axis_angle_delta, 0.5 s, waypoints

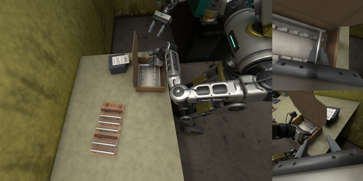R 454 -234 181, 46 64 -62, 81 -59 0, 60. L 476 -89 37, 55 -10 -83, 4 -99 14, 13. Base. Camera 462 485 723, 11 -47 -88, -99 -10 -7

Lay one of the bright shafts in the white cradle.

right position: 0.0 0.0 0.0
left position: 0.0 0.0 -0.8; gripper: 2.8
base: 0.0 0.0 0.0
